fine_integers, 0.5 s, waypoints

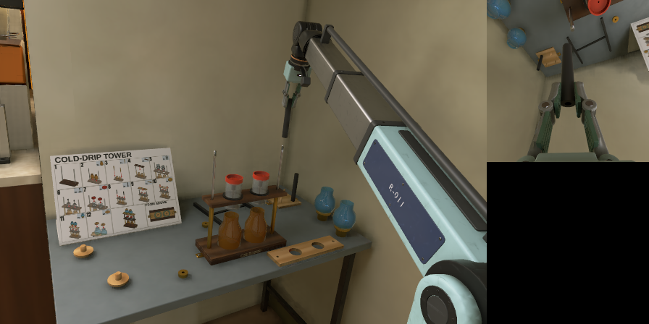R 850 -273 1269, 33 -11 -94, 32 95 0, 18. Camera -78 466 1433, 81 -50 -32, -50 -86 9
84969,-27269,126870,4510,27582,-800,1754

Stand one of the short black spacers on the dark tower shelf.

82685,-25191,125526,4405,27599,-769,54
